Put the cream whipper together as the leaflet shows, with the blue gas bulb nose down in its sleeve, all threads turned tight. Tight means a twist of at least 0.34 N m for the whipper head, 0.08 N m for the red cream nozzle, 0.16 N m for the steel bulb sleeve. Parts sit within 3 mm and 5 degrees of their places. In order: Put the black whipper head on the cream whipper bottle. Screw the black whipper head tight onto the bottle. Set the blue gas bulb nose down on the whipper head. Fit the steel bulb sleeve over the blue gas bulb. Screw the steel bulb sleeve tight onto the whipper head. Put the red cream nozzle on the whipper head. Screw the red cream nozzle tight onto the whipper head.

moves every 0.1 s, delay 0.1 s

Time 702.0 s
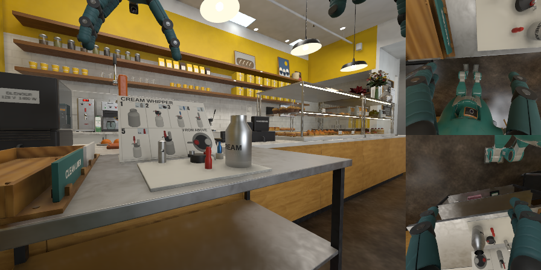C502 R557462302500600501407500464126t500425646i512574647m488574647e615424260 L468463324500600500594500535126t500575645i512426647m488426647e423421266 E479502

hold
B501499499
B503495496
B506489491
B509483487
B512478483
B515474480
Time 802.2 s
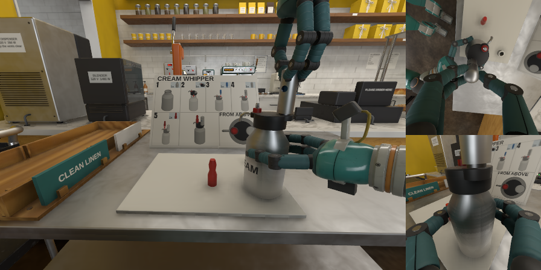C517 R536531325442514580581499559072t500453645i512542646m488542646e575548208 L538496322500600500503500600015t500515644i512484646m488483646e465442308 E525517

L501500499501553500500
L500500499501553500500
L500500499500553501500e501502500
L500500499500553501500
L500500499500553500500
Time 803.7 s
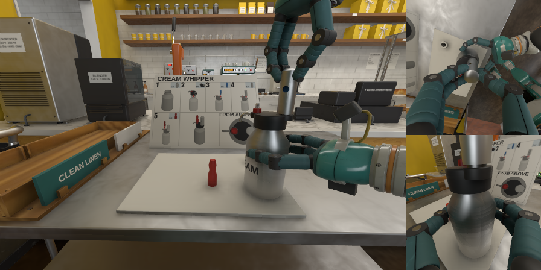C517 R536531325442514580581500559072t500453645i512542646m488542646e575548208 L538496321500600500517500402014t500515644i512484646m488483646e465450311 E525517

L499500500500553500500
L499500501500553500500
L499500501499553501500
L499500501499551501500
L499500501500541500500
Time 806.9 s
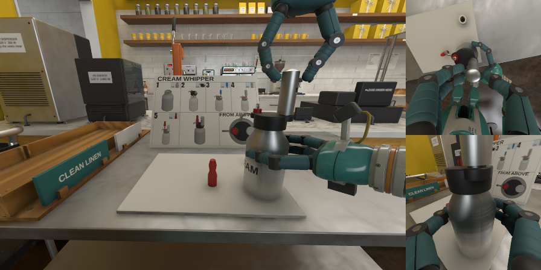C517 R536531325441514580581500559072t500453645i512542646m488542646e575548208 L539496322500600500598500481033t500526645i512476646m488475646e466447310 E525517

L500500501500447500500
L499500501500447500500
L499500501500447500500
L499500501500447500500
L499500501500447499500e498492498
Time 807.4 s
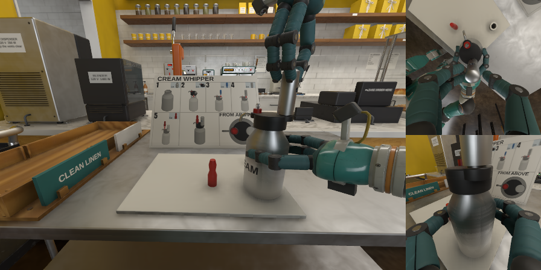C517 R536531325441514580581500559072t500453645i512542646m488542646e575548208 L539496322499600500571500571033t500526645i512476646m488475646e466445309 E525517

L499499501500447500500
L499499500500447500500
L499500499500447500500
L499501500500447500500
L499500500500447500500
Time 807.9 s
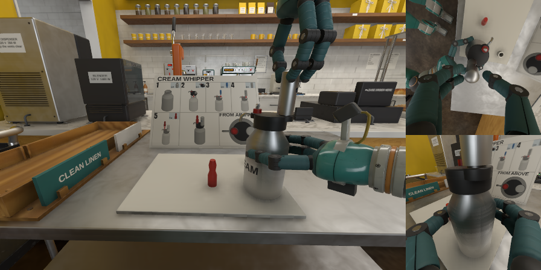C517 R536531325441514580581500559072t500453645i512542646m488542646e575548208 L538496322500600500481500598033t500526645i512476646m488475646e465441308 E525517

L499500499500448500500
L499500499500447500500
L500500499500449500500e500489495
L500499499500460500500
L500500499500472500500
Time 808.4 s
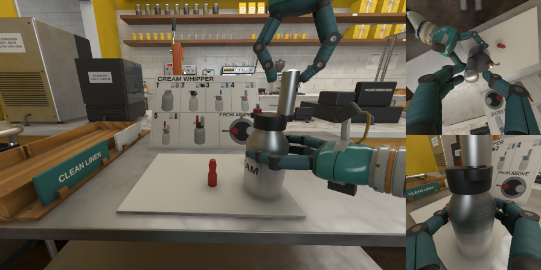C517 R536531325441514580581500559072t500453645i512542646m488542646e575548208 L538496322500600500408500539033t500526645i512476646m488475646e465437306 E525517

L500500500500485500500
L500500500
hold
hold
L500500500501500500500t500495500i500504500m500505500
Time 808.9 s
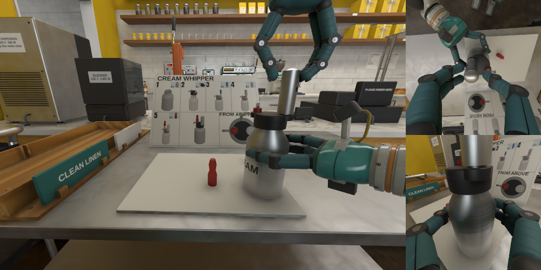C517 R536531325441514580581500559072t500453645i512542646m488542646e575548208 L538496322499600500401500514033t500526645i512476646m488475646e465435305 E525517

L500500500501499500500
Lt500495500i500504500
Lt500495500i500504500m500505500
Lt500495500i500504500m500505500
Lt500495500i500501500
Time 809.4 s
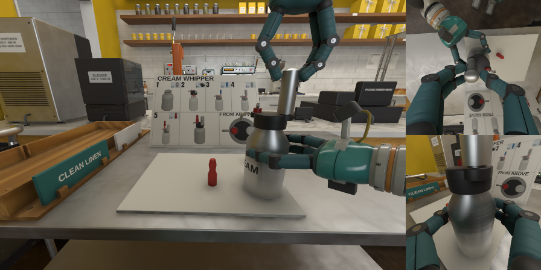C517 R536531325441514580581500559072t500453645i512542646m488542646e575548208 L538496322499600500401499514022t500519645i512480646m488480647e465435305 E525517

Lt500498500i500499500m500499500
Lt500488495i500510497m500510497
Lt500476488i500521492m500520492
L500500500500502500500t500476487m500521491
L500500500500510500500t500476488i500520492m500521491
L500499500499521500500t500476487i500520492m500521491
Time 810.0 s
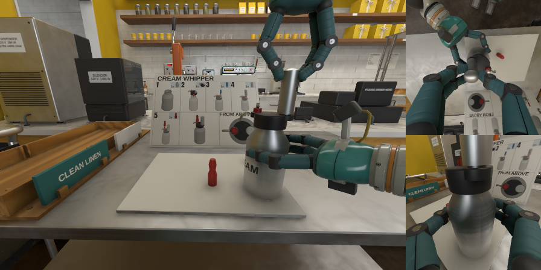C517 R536531325441514580581500559072t500453645i512542646m488542646e575548208 L538496322499600500401499515015t500515645i512483646m488483646e465435305 E525517

L500499501499535500500t500475487
L500499501500546500500i500520492m500522491
L501499500501551500500t500474486i500521491m500523490
L501500500500553501500
L501500500500553501500t500473485i500522491
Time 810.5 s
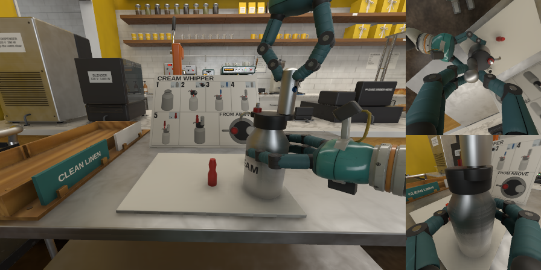C517 R536530325442514580581500559072t500453645i512542646m488542646e575548208 L538496322500600500431500573015t500515645i512483646m488483646e465438307 E525517

L501500500500553500500t500472484m500524489
L501500499500553500500i500523490
L501500499500553501500t500471484m500525489
L501500499500553501500t500471483
L501500499500553500500t500470482i500524489m500526488
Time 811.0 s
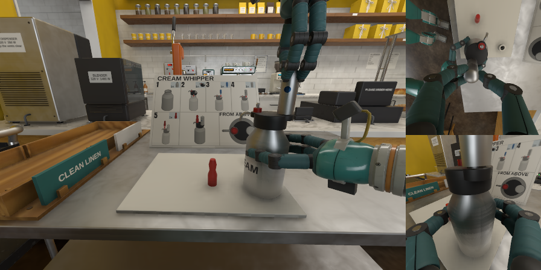C517 R536530325442514580581499559072t500453645i512542646m488542646e575548208 L539496322500600500522500597014t500515644i512483646m488483646e465443308 E525517

L500500499500553500500t500468481i500526488m500527487
L500500499500553500500
L500500499500553500500
L500500499500553500500e500502500
L500500499500553500500
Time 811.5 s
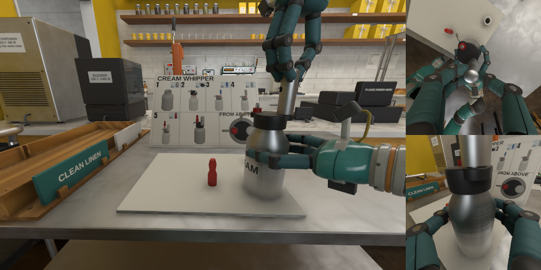C517 R536530325442514580581499559072t500453645i512542646m488542646e575548208 L539496322500600500593500535014t500515644i512484646m488484646e466446310 E525517

L499500499500552500500
L499500499500553500500
L499500499500553500500
L499500499500553500500
L499500499500553500500
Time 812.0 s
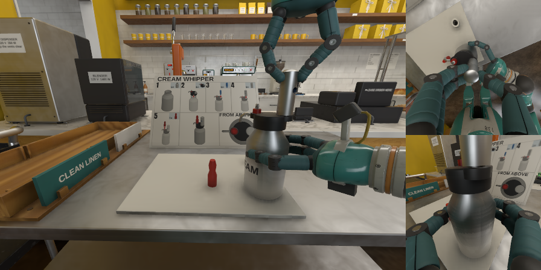C517 R536531325442514580581499559072t500453645i512542646m488542646e575548208 L539497321500600500582500442014t500515644i512484646m488484646e466449310 E525517

L499500499500553500500
L499500499500553500500
L498500500500553500500
L498500500500553500500
L498500501500553500500
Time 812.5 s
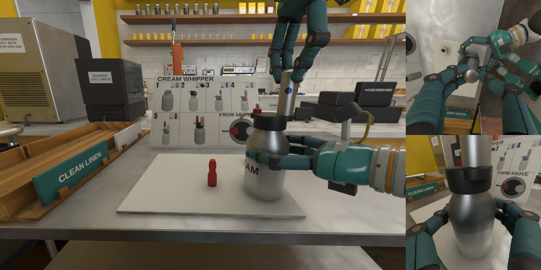C517 R536531325442514580581499559072t500453645i512542646m488542646e575548208 L538497321500600500498500400014t500515644i512484646m488483646e466451311 E525517

L499500501500553501500
L499500501500553501500
L499500501499551500500
L499500501499541500500
L499500501500528501500
